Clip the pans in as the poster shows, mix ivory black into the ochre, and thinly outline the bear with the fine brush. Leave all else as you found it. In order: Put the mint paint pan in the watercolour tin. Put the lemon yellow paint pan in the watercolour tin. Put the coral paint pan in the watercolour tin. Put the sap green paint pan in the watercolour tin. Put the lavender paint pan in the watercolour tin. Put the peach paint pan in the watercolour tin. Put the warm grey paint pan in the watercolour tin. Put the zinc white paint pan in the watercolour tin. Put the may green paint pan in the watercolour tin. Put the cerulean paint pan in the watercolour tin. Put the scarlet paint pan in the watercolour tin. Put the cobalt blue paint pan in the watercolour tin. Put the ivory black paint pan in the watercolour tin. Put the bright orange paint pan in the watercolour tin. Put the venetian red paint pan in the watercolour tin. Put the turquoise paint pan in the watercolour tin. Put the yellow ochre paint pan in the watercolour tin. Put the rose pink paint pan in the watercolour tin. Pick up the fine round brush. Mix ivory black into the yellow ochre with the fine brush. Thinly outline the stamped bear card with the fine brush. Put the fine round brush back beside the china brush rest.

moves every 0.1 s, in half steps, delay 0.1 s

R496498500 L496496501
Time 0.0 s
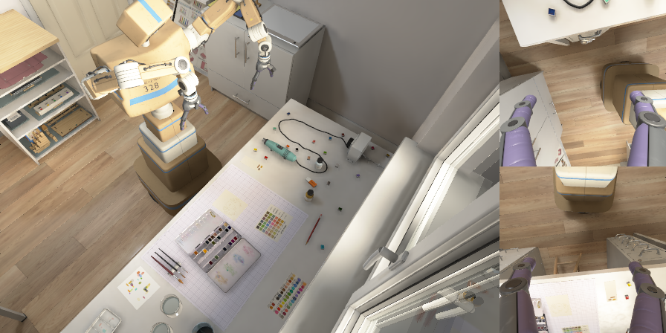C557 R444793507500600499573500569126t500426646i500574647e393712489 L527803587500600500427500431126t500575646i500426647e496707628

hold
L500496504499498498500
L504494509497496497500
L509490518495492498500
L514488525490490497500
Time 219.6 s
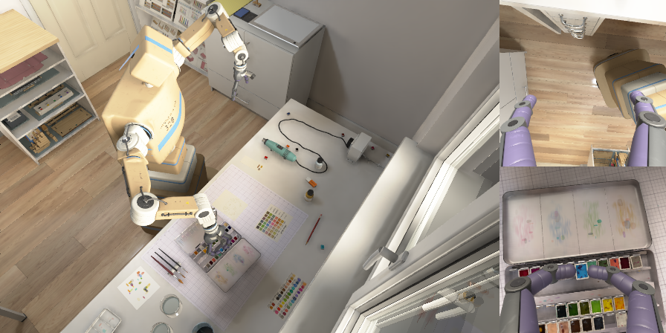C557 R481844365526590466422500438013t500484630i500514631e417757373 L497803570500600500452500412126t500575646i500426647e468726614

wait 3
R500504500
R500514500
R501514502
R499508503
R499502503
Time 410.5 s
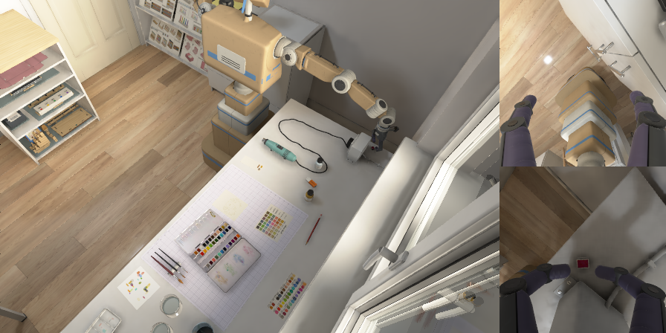C557 R678845512508600501506501400030t500477630i500523631e620765546 L473807731500600500598500522126t500575646i500426647e420728733

hold
R496496500
hold
hold
hold
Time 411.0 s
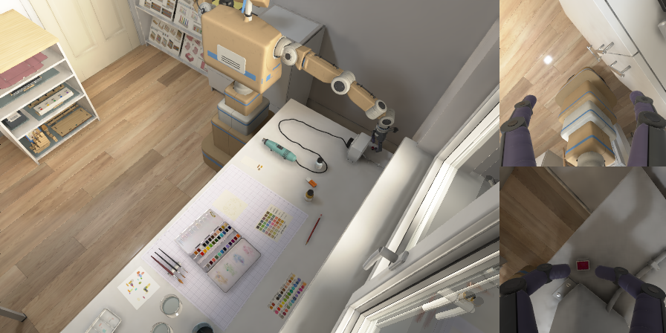C557 R678846512508600501506500400030t500477630i500523631e620766546 L473807731500600500598500522126t500575646i500426647e420727733

hold
R496496501
hold
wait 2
R496510500499502498500
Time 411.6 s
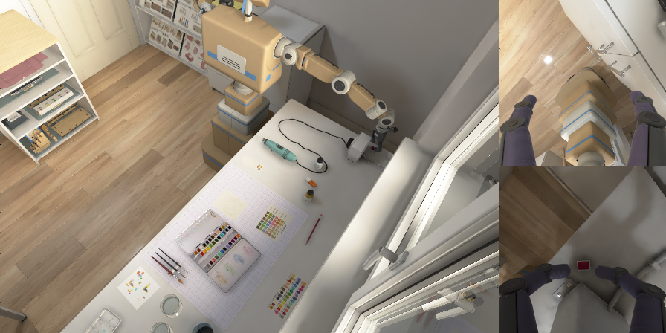C557 R678846512508600501506500400030t500477630i500523631e620765546 L473807731500600500598500522126t500575646i500426647e420727733

R495522498
R495524498500502500500
R497516499
R496508501
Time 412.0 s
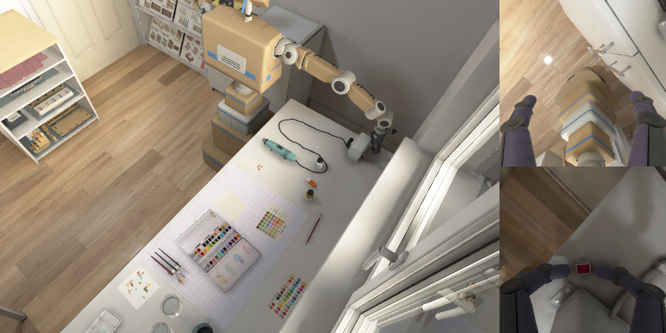C557 R678850512509600501505500400030t500477630i500523631e620766547 L473807731500600500598500522126t500575646i500426647e420727733

hold
hold
Rt500505500i500495500
hold
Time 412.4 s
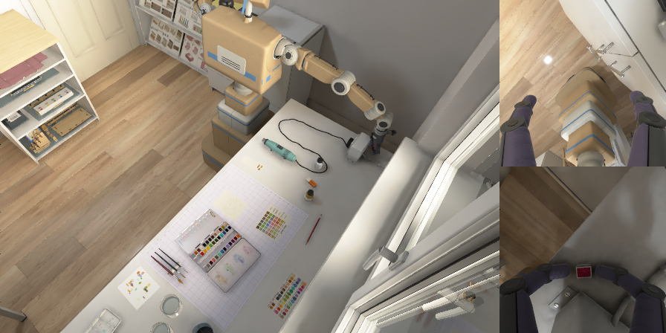C557 R678851512509600501504500400030t500477630i500523631e621767547 L473807731500600500598500522126t500575646i500426647e420728732

Ri500495500
Rt500503500i500495500
R496496500i500495500
Rt500502500i500495500
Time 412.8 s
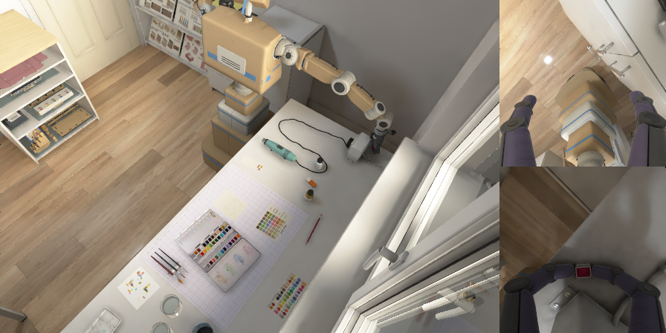C557 R678851512509600500504500400019t500482630i500518631e621767547 L473807731500600500598500522126t500575646i500426647e420728732

Rt500499500i500499500
Rt500499499i500499499
hold
Rt500502499i500497499
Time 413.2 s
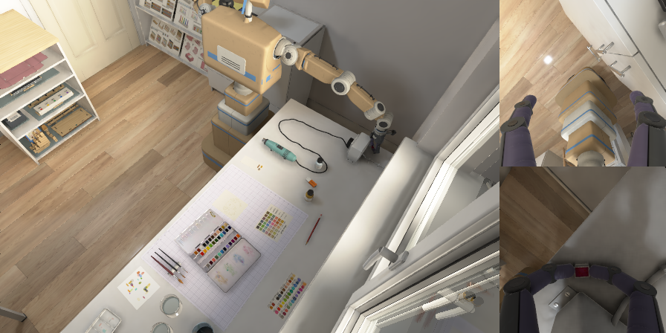C557 R678851512509600500504500400017t500482630i500515631e621767547 L473807731500600500598500522126t500575646i500426647e420728732

hold
hold
R497476499i500498499
R498454501t500501500
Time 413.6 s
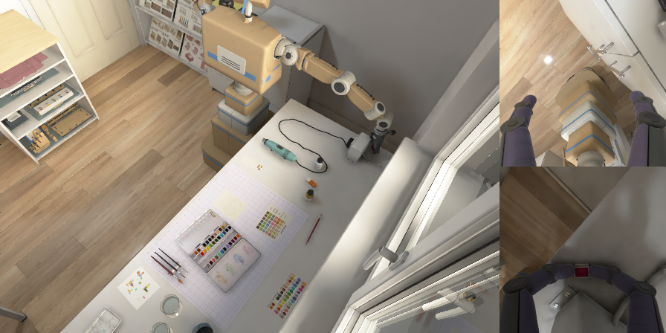C557 R678851512509600501504500400016t500482630i500515631e621767547 L473807731500600500598500522126t500575646i500426647e420728732

R500424500
R497402499
R497394497
R497394499
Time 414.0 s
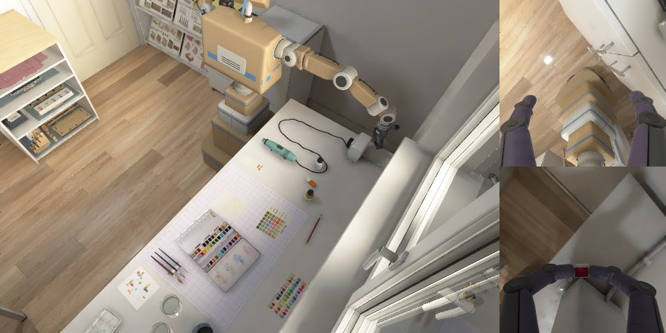C557 R679839512509600500505500400016t500482630i500515631e621757547 L473807731500600500598500522126t500575646i500426647e420728732

R498414501
R500440500
R500466500
hold
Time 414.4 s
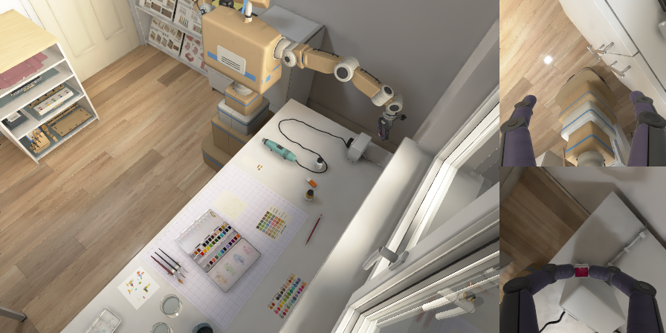C557 R679821512509600500504500400016t500482630i500515631e619747547 L473807731500600500598500522126t500575646i500426647e420728733

hold
R496498500
hold
hold
B494501494
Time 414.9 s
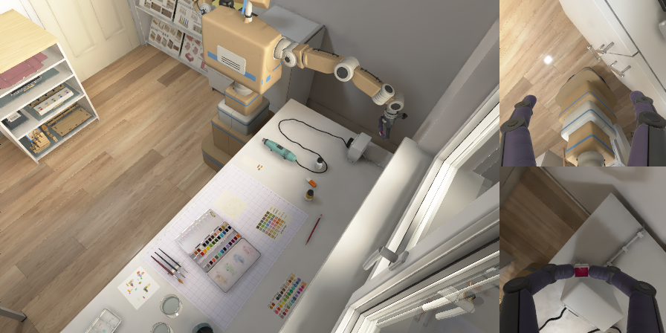C557 R679820512509600501504500400016t500482630i500515631e619746547 L473807731500600500598500522126t500575646i500426647e420728732

B482502484
B469504472
B457506462
B447508453
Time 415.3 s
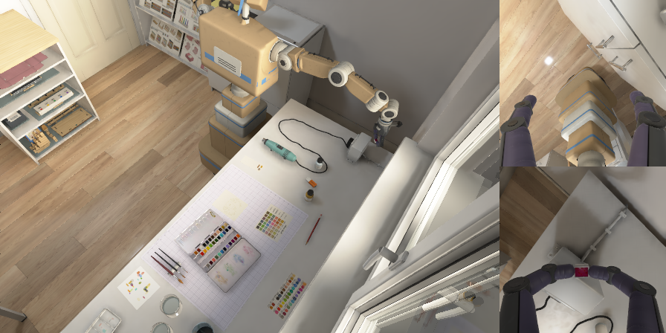C557 R666820495509600500499500400016t500482630i500515631e611746537 L473807726500600500599500516126t500575646i500426647e420728731

B440509447
B436511443
B433511440
B436510442
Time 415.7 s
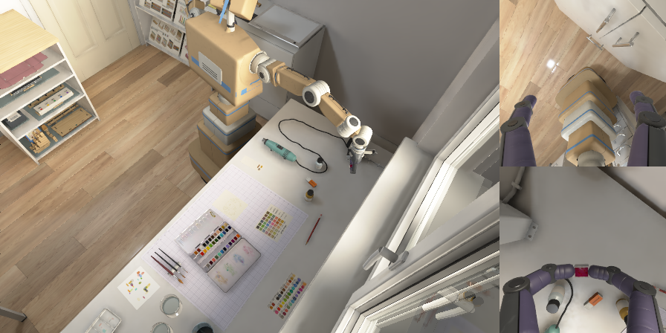C557 R625820455509600499484500401016t500482630i500515631e579746507 L470807713500600500600500501126t500575646i500426647e418728726

B440510446
B448508454
B456506461
B469504472
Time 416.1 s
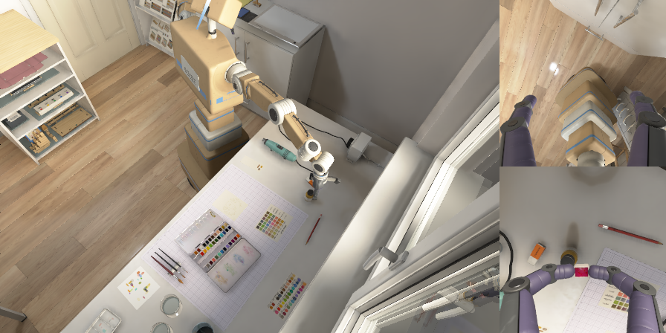C557 R577820421509600498468500405016t500482630i500515631e535746476 L464807699500600500599500486126t500575646i500426647e416728720

B482503484
B491500492
B489495489
B478490478
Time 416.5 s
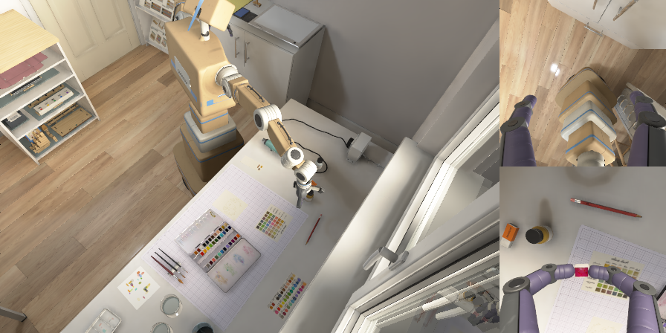C557 R567820415509600497465500406016t500482630i500515631e527746471 L464807697500600500598500482126t500575646i500426647e415728719

B466486467
B455481457
B447478449
B441477443
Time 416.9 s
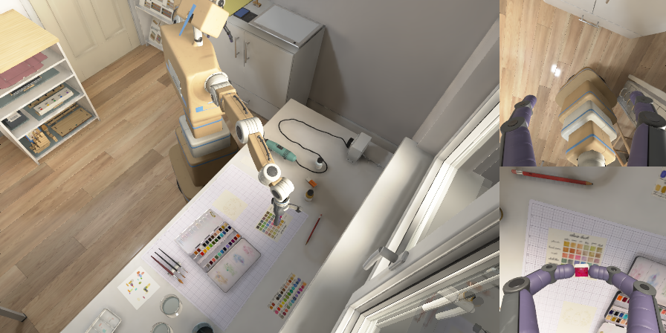C557 R538820390508600496456500410016t500482630i500515631e507747454 L464807682500600500596500472126t500575646i500426647e417728710

B438476440
B437475440
B441477444
B447479449
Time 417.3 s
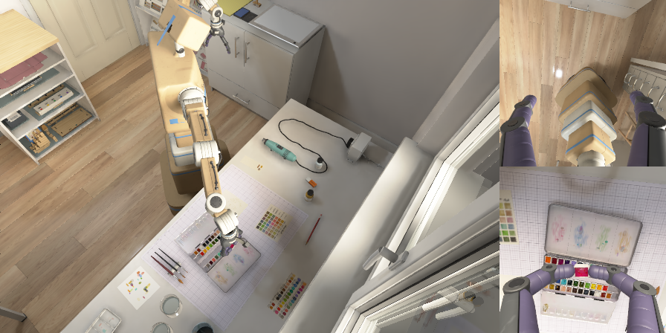C557 R486820358507600495441500419016t500482630i500515631e467746426 L462807657500600500590500457126t500575646i500426647e421728694

B456482457
B466485466
B479491479
B491496491
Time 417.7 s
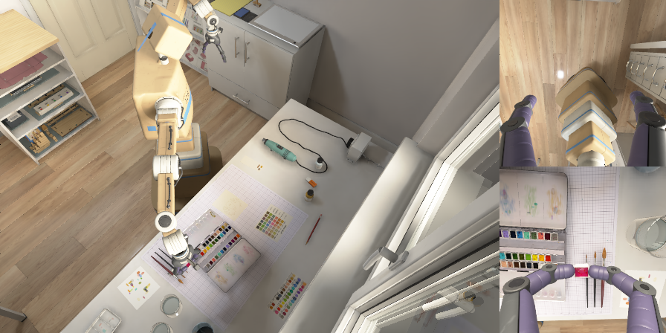C557 R448820341507600494433501426016t500482630i500515631e434746410 L458807641500600500585500447126t500575646i500426647e422728681

hold
hold
hold
hold
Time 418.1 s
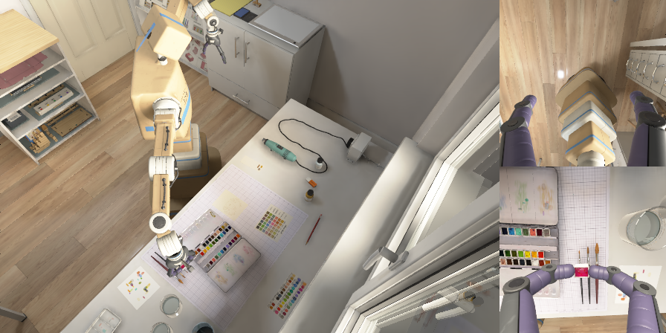C557 R446820340506600494432500427016t500482630i500515631e429746408 L458807641500600500584500446126t500575646i500426647e422728679

hold
hold
R500496504500502500500
R511500517500510500500
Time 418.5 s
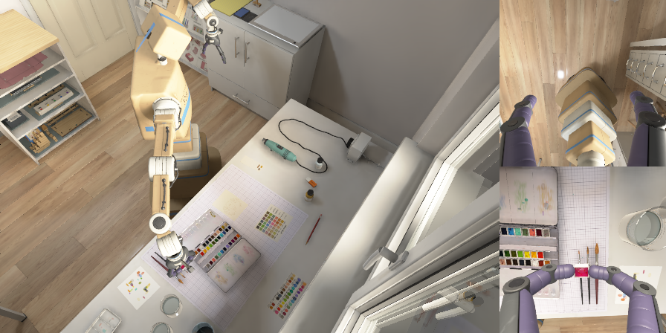C557 R446820340507600494432500427016t500482630i500515631e429746408 L458807641500600500584500446126t500575646i500426647e422728679

R525506531500520500500
R540510546502528499500
R548514556502534499500
R553516563503538501500
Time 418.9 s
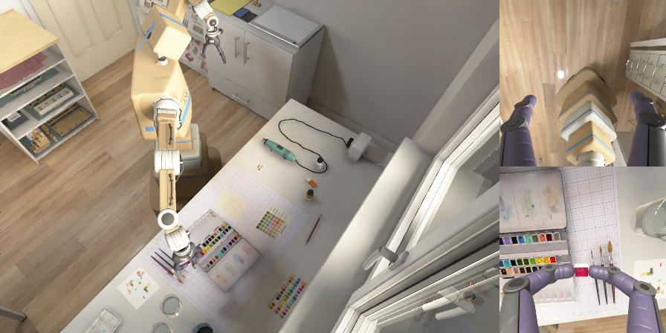C557 R452822347505600494422501438016t500482630i500515631e435740411 L458807641500600500584500446126t500575646i500426647e422728679

R552516565503540501500
R552516565502540499500
R550516562502540499500
R552516561502540499500
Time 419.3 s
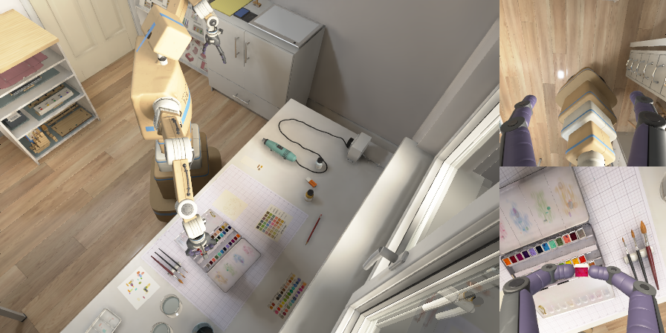C557 R463826360503600493407501462016t500482630i500515631e445731417 L458807641500600500584500446126t500575646i500426647e422728679

R553516563503540501500
R553516563501540502500
R552514561500538500500
R550514562500538500500
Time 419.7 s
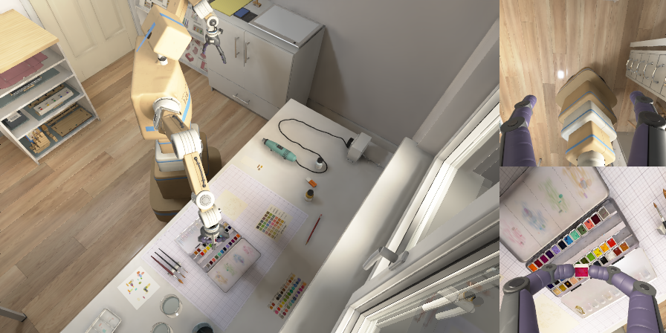C557 R475831372500600494400500490016t500482630i500515631e452728422 L458807641500600500584500446126t500575646i500426647e422728679

R550514562502538499500
R553518563502540499500
R552516561500540500500
R550516562500540500500
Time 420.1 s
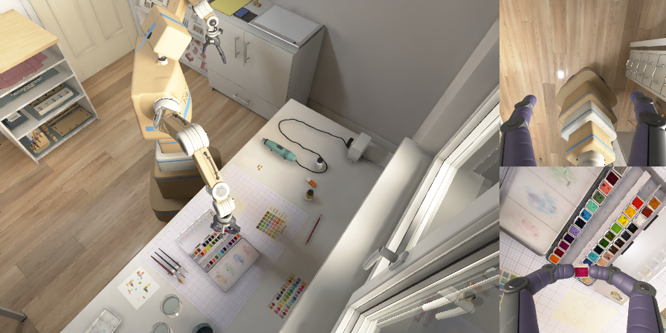C557 R485835384499600494402500518016t500482630i500515631e457727426 L458807641500600500584500446126t500575646i500426647e422728679

R553516563500538500500
R553516563500538500500
R552516561498540501500
R550516562498540501500
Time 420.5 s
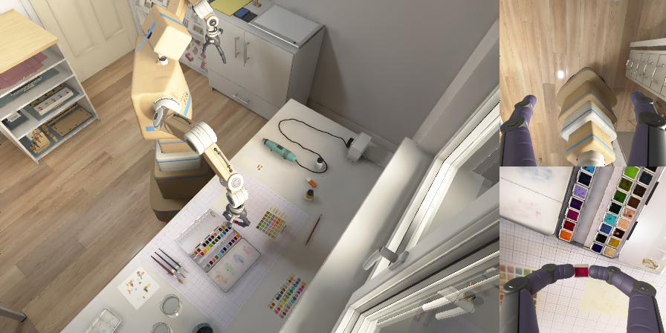C557 R497839397497600494410499544016t500482630i500515631e463729430 L458807641500600500584500446126t500575646i500426647e422728679

R550516562498538501500e533524517
R550518562500538500500e531530513
R548522556500538500500e530536512
R534528542498530501500e528538510
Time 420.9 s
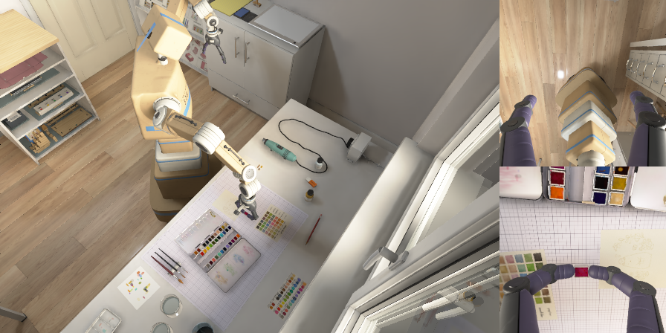C557 R507843409494600494426499567016t500482630i500515631e470734433 L458807641500600500584500446126t500575646i500426647e422728679

R519532525497520499500
R506528510499510498500
R501520504
hold
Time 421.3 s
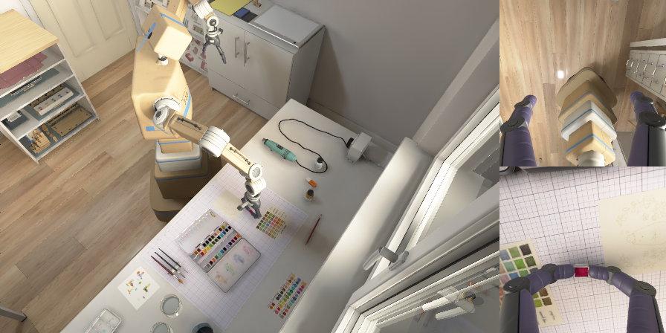C557 R512849414493600494436500576016t500482630i500515631e474740435 L458807641500600500584500446126t500575646i500426647e422728679

R498500501
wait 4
R497498499
hold
hold
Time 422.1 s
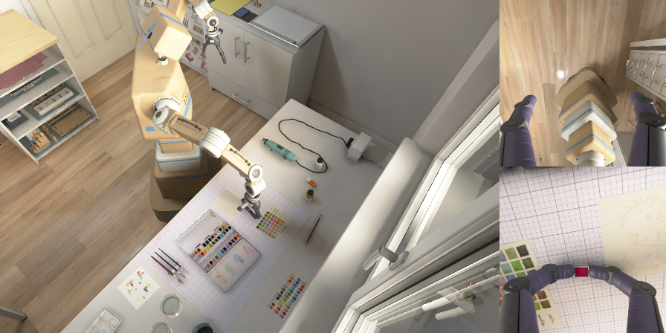C557 R512850414494600494435500576016t500482630i500515631e475741434 L458807641500600500584500446126t500575646i500426647e422728679

hold
hold
R498498501
R498500501
hold
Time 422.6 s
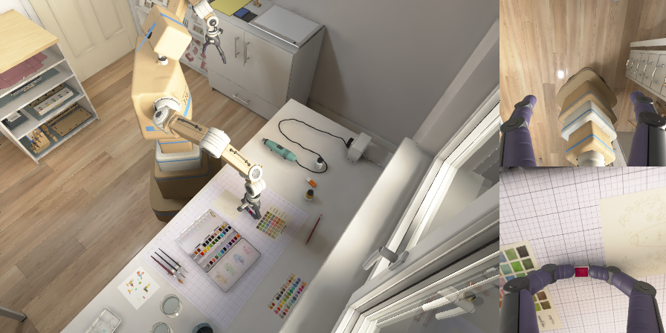C557 R511850414494600494435500576016t500482630i500515631e475741434 L458807641500600500584500446126t500575646i500426647e422728679

R498500501
R498496501
R497496499
hold
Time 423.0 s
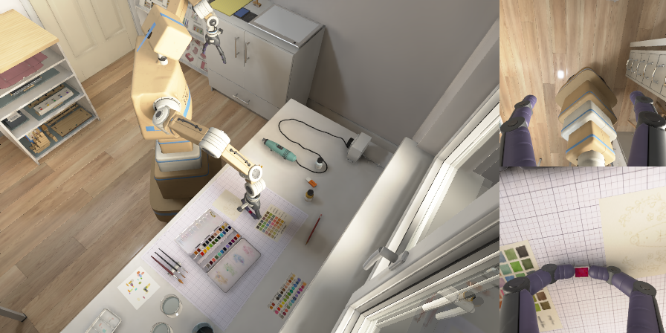C557 R512850414494600494435500576016t500482630i500515630e475742434 L458807641500600500584500446126t500575646i500426647e422728679

hold
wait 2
Ri500499500
Rt500501500
Rt500499500i500501500
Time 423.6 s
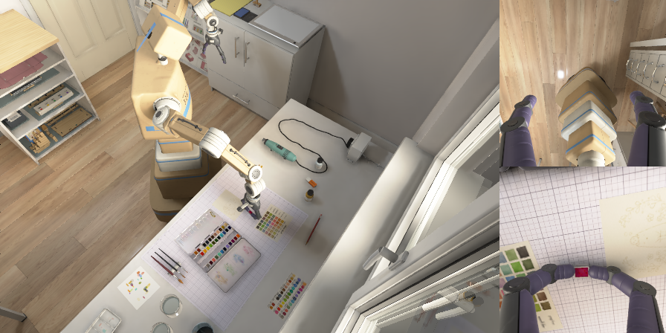C557 R511851413494600494435500576016t500482630i500515631e475742434 L458807641500600500584500446126t500575646i500426647e422728679

Rt500496500i500503500
Rt500495500i500505499
R498496501500502500500i500504500
Rt500499500i500504500
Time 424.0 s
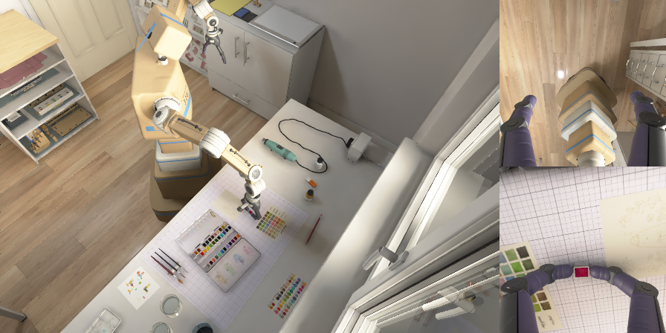C557 R511851413494600494435500576022t500479630i500517631e475742434 L458807641500600500584500446126t500575646i500426647e422728679

Rt500501500
hold
hold
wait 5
R498486501500492500500
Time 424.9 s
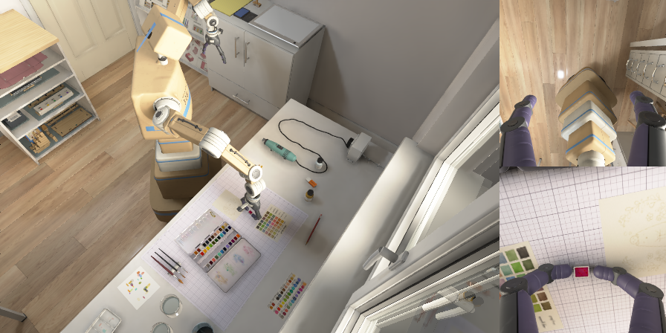C557 R511850413493600494436500577026t500478630i500521631e475742434 L458807641500600500584500446126t500575646i500426647e422728679

R498474501499484498500
R498476501499474498500
R496486501499466498500
R498494501499462496500e495494498
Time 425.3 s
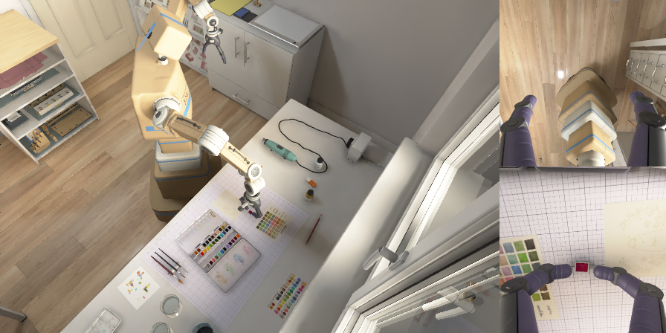C557 R512847413495600493426501568026t500478630i500521631e474738435 L458807641500600500584500446126t500575646i500426647e422728679

R498494501499460496500
R498494501497460497500
R498494501497460497500e494494496
R498496501497462497500e491500488
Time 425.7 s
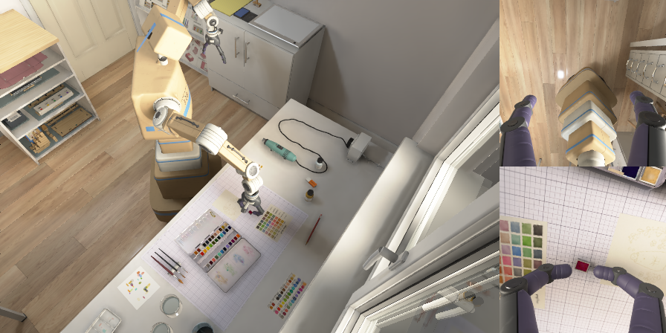C557 R512847413499600491410504544026t500478630i500521631e472736434 L458807641500600500584500446126t500575646i500426647e421728679

R498496501497462499500
R498496501497462499500
R498494501497460497500e491496493
R498494501495460498500
